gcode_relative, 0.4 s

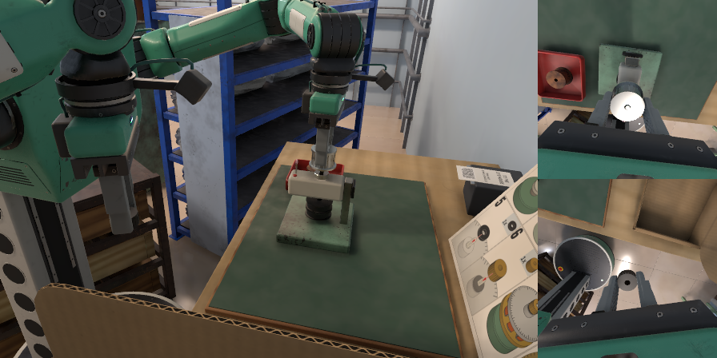R 441 -321 238, 0 1 -100, 47 -88 0, 28. L 606 49 178, -1 0 -100, 0 -100 0, 47. Camera 699 -624 476, -25 85 -47, 96 29 1

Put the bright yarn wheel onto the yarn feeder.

T1 G91 G1 X0.0 Y0.0 Z0.0 A0.0 B0.0 C0.0 S0.0
T2 G91 G1 X0.0 Y-0.2 Z-8.9 A0.0 B0.0 C0.0 S36.8
